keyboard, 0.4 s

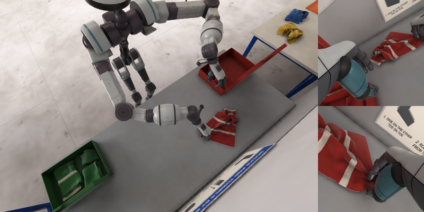R 250 1148 301, 2 100 -1, 66 -2 -75, 15, tips 23 45 150, 30 76 152, 6 83 152. L 333 952 620, 1 100 0, -69 0 72, 44, tips 22 -26 153, 29 -90 155, 6 -91 154. Base. Camera 1988, -6 90 42, 100 7 0

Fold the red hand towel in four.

R> d2 f1 s3 x15 thumb 1 7 -2 index 0 -8 -2 middle 0 -7 -1
